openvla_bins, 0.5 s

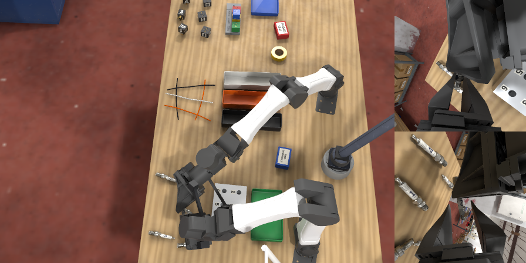R -49 236 1544, -76 64 14, -19 0 -98, 45. L -38 259 1536, -46 18 87, 88 -3 47, 18. Camera 1553, -2 -49 -87

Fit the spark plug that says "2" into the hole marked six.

128 128 126 128 128 128 0 129 128 128 128 128 128 27
